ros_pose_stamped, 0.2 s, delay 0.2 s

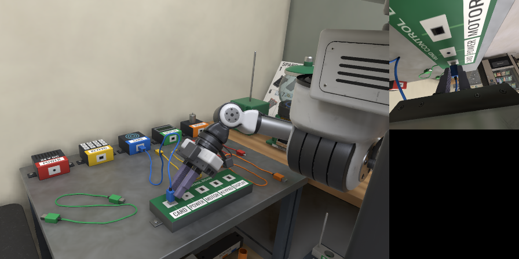R 533 84 911, 1 70 -71, -100 1 -1, 17. Base. Camera 75 409 1286, 72 -59 -36, -62 -78 3
pose: {position: {x: 0.5326, y: 0.0840, z: 0.9108}, orientation: {x: -0.654, y: 0.654, z: 0.264, w: 0.274}}
gripper: {position: 0.0174}
base: {forward: 0.0000, left: 0.0000, turn_left: 0.000}

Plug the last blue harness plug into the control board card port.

pose: {position: {x: 0.5328, y: 0.0860, z: 0.8943}, orientation: {x: -0.658, y: 0.659, z: 0.253, w: 0.262}}
gripper: {position: 0.0000}
